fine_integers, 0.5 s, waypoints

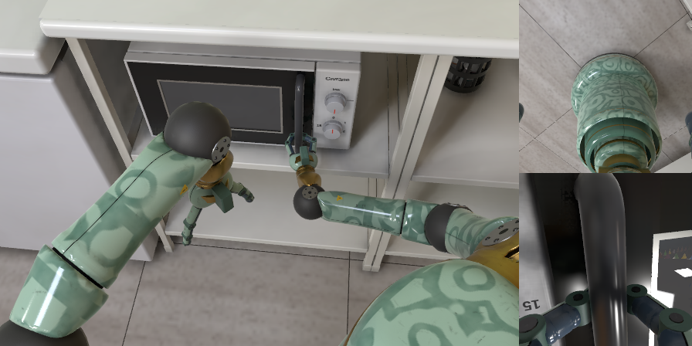R 576 -233 590, 84 -53 -5, 54 84 0, 0, tips 0 -3 93, 0 2 93. L 379 72 855, 0 0 -100, 0 -100 0, 83, tips 0 50 96, 0 -49 97. Camera 75 202 1430, 47 -31 -83, -61 -79 -5
57633,-23327,59010,4575,15765,-4341,0,0,-341,9343,0,155,9269,37862,7183,85519,-31407,-16,33,8320,0,4966,9636,0,-4932,9672

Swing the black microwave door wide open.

55291,-20391,59017,4774,15732,-4525,0,0,31,9206,0,-388,9105,37841,7189,85529,-31402,-13,30,8320,0,4966,9636,0,-4932,9672
